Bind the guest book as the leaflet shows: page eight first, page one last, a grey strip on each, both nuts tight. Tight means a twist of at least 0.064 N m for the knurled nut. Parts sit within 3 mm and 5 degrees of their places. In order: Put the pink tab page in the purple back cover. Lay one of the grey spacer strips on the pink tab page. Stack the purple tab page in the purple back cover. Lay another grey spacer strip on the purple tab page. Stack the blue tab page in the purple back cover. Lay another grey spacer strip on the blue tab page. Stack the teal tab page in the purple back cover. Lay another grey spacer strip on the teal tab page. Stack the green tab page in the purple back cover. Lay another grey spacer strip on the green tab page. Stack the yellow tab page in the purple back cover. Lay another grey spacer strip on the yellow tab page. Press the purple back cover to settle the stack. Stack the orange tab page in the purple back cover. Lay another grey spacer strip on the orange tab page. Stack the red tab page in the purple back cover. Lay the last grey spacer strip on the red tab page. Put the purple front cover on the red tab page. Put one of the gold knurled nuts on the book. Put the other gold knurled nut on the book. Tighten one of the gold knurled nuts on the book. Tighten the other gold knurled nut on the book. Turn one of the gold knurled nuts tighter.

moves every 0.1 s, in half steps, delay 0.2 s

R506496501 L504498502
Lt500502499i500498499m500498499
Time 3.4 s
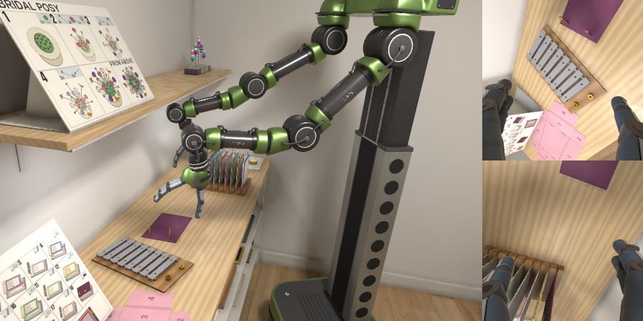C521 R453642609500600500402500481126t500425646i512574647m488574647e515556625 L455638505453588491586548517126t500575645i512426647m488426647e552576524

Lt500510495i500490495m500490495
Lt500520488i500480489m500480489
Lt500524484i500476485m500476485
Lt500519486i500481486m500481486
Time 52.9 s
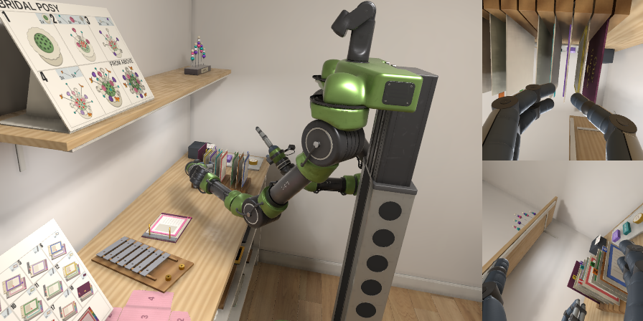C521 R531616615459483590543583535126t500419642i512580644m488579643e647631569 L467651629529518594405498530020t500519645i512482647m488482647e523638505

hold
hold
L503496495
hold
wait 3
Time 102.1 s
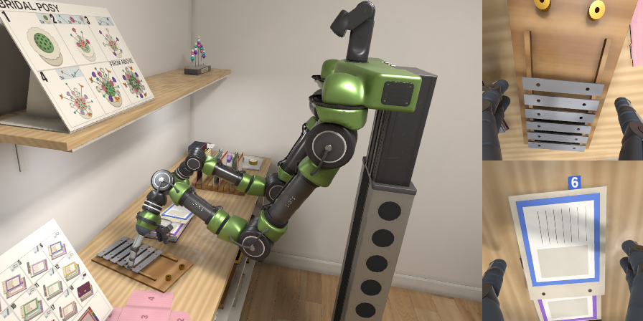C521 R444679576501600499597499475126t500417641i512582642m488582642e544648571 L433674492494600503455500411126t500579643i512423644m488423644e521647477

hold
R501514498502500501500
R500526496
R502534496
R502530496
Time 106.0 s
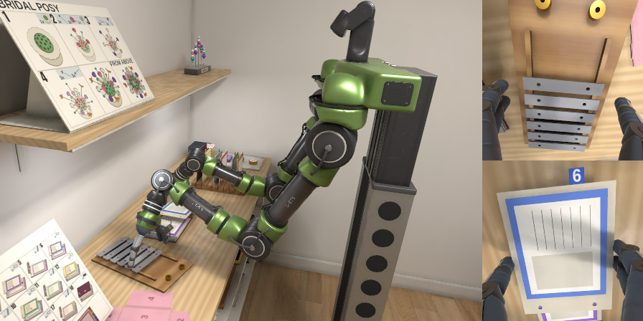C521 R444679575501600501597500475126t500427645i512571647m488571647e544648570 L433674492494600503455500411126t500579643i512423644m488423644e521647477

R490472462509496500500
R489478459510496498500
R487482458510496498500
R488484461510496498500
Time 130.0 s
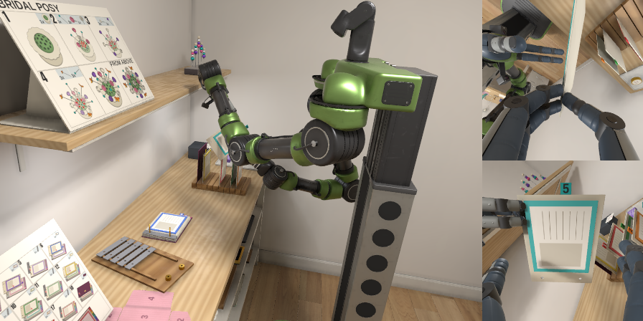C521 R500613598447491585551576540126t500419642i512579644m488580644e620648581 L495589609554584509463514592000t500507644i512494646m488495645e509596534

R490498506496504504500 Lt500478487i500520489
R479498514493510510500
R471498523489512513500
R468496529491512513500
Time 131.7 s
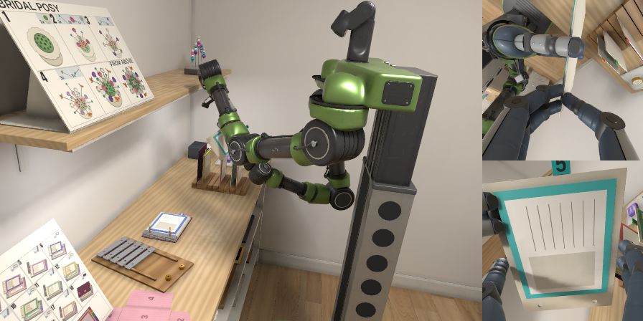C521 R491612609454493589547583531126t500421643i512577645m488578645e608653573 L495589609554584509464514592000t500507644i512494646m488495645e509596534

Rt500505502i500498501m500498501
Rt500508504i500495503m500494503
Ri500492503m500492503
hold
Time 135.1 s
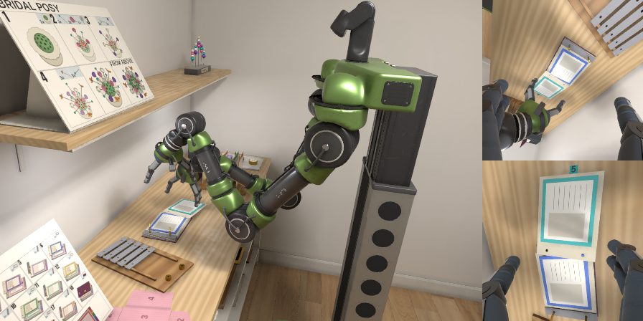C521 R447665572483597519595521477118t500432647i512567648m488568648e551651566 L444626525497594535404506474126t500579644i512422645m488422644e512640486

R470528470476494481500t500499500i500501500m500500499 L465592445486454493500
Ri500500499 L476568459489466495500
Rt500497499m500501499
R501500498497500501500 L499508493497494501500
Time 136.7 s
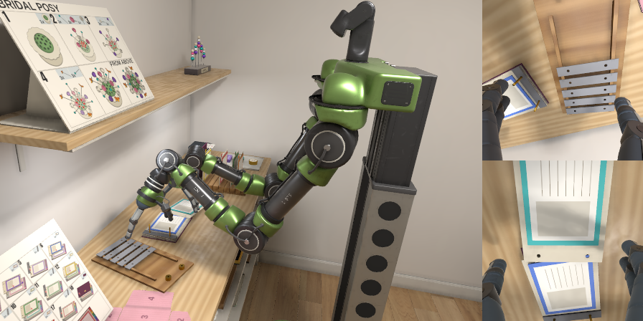C521 R444676574500600499596500472126t500417641i512582642m488582642e543648570 L431660504493599513434505425126t500579644i512422645m488422644e517644480

R522512546502510501500 L481554466490472497500
R514508534503508499500 L489536477494482499500
R509504518
L500506496
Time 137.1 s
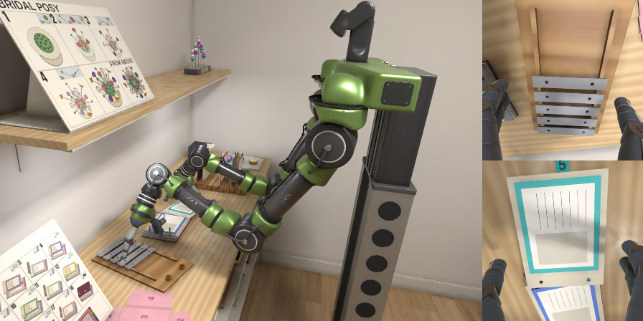C521 R448678584500600499594499465126t500416641i512582642m488582642e547649573 L426672497494600505451501413126t500579644i512422645m488422644e515643480

R503500499500500500500
R503498499
hold
hold
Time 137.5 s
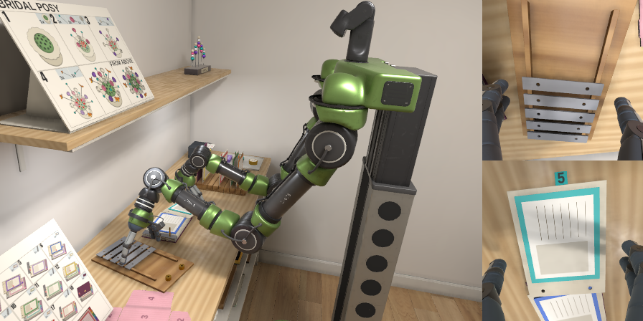C521 R449679586501600500593499464126t500416641i512582642m488582642e547650573 L426675496494600503455500411126t500579644i512422645m488422644e515643480

hold
R502498501 L502498501
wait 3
R501512498
R499526497
R501534498
R501530498
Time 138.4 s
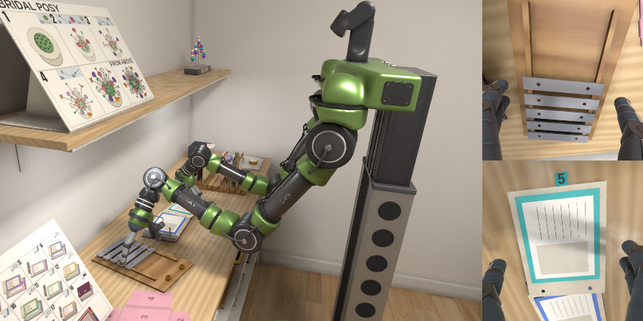C521 R449679586501600500593499464126t500416641i512582642m488582642e547650573 L426675496494600503454500411126t500579644i512422645m488422644e515643480

R501518498
hold
hold
hold
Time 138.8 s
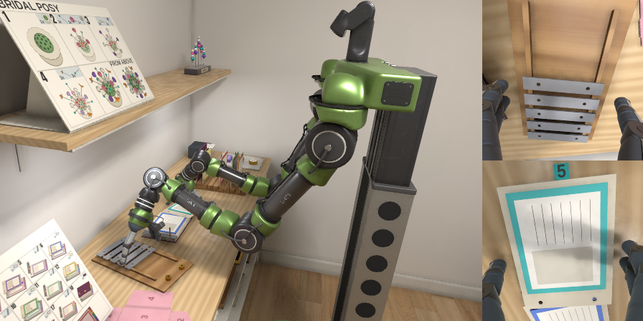C521 R449685586501600500593499464126t500416641i512582642m488582642e549650573 L426675496494600503454500411126t500579644i512422645m488422644e515643480

Rt500506503i500497502m500495503
Rt500514505i500489505m500488505
Rm500487504
Rt500509502i500490503m500490502
Rt500502501i500496502m500498501
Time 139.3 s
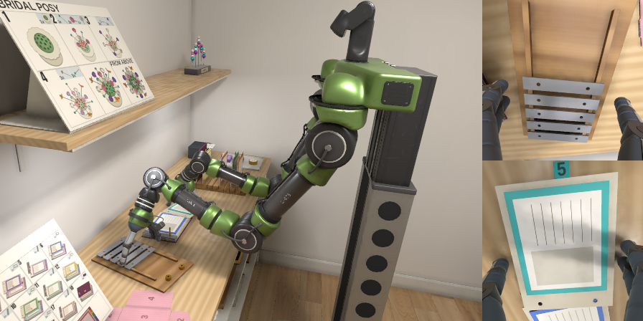C521 R449685586501600500593499464126t500422643i512579643m488578644e549650573 L426675496494600503454500411126t500579644i512422645m488422644e515643480

R503500499t500506503i500496502m500496503
Rt500509503i500495502m500494503
Rt500509503
hold
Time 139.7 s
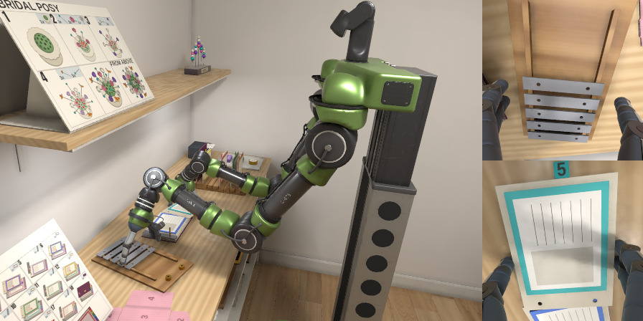C521 R449685586500600500593499464126t500427645i512572646m488573646e549650573 L426675496494600503454500411126t500579644i512422645m488422644e515643480

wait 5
R502498501
R502494501
R502488501
R503482499
R501476498
R501472498
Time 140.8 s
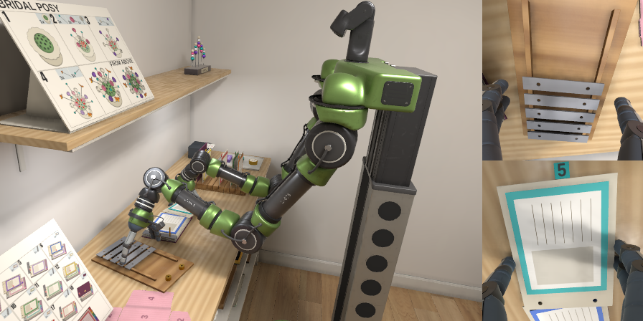C521 R449684586501600500593499464126t500428645i512572646m488572647e549650573 L426675496494600503454500411126t500579644i512422645m488422644e515643480

R500470500
R502478501
hold
R503496499
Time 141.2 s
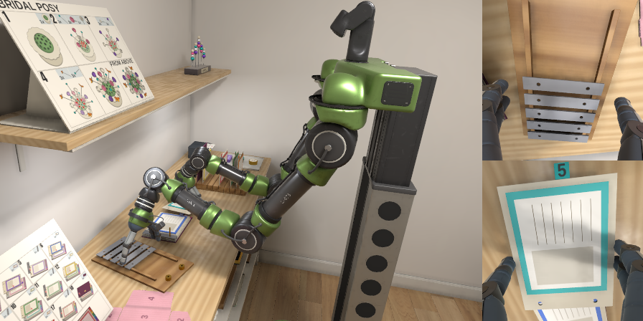C521 R449680586501600500593499464126t500428645i512572646m488572647e548650573 L426674496494600503454500411126t500579644i512422645m488422644e515643480

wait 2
R495486482503496499500
R489474468504492500500
R484466452507490499500
R482468446507490499500
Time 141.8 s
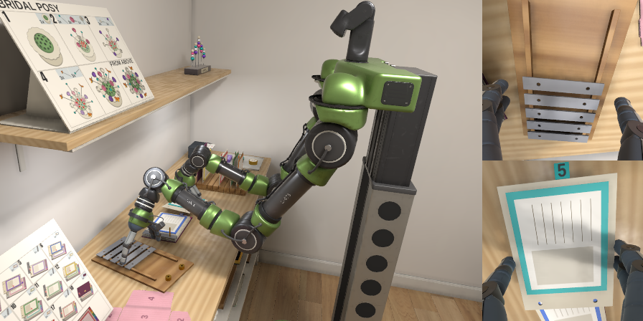C521 R449679585501600500593499464126t500428645i512572646m488572647e547650573 L426675496494600503454500411126t500579644i512422645m488422644e515643480

R479474443509490500500
R478482440507488499500
R478486440509488500500
R479488438507488499500
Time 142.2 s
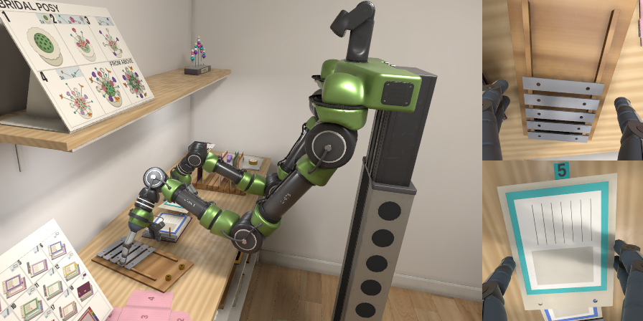C521 R446674577501600504595500470126t500428645i512572646m488572647e543648570 L426675496494600503454500411126t500579644i512422645m488422644e515643480

R480490441509488500500
R480490445506490501500
R487492462
R495496482502496501500
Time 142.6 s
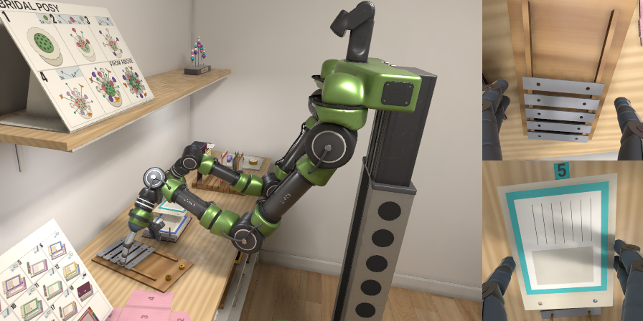C521 R442672567501600509597501476126t500428645i512572646m488572647e539646566 L426675496494600503454500411126t500579644i512422645m488422644e515643480

hold
L502498501
R502498501
R500498496
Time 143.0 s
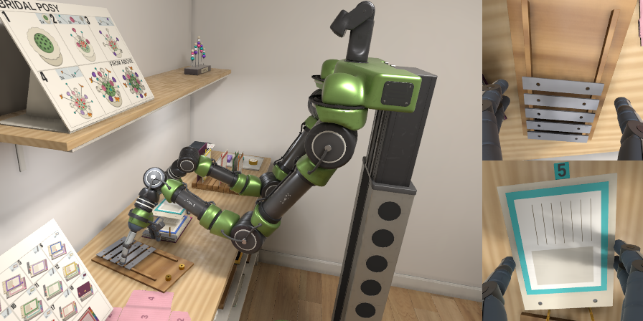C521 R440671562500599511598502480126t500428645i512572646m488572647e538645564 L425675496494600503454500411126t500579644i512422645m488422644e515643480

R496498476
R494498454
R489498437
R488500434
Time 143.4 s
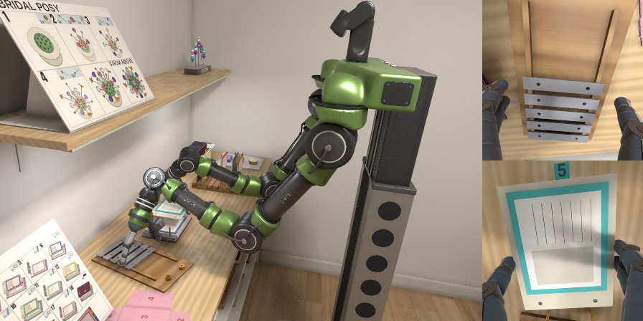C521 R439671561500599511598502480126t500428645i512572646m488572647e537645563 L425675496494600503454500411126t500579644i512422645m488422644e515643480

R490504444500502500500
R494510459
hold
R500504491
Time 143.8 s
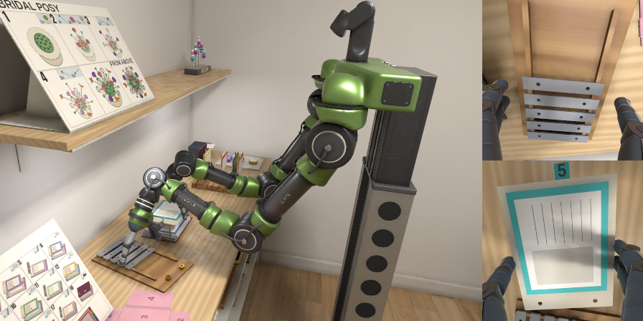C521 R437671551501599511598502480126t500428645i512572646m488572647e535643559 L425675496494600503454500411126t500579644i512422645m488422644e515643480

hold
hold
R502500501
R502504501
R502506501500498500500
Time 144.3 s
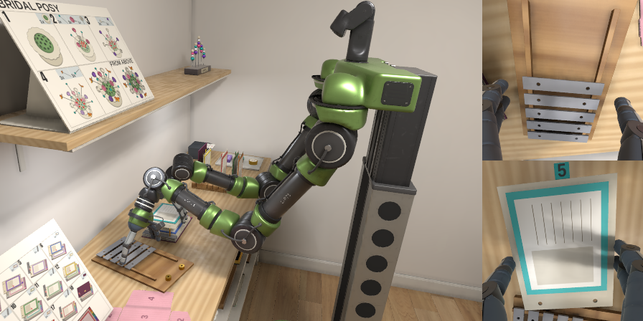C521 R437673548501599511598502479126t500428645i512572646m488572647e534642558 L425675496494600503454500411126t500579644i512422645m488422644e515643480

R503508499
R503510499
R503512499
hold
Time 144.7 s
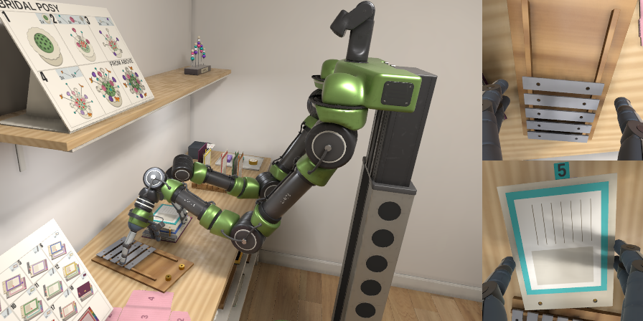C521 R437674548501599511598502480126t500428645i512572646m488572647e535642558 L425675496494600503454500411126t500579644i512422645m488422644e515643480

R502504501
hold
hold
hold
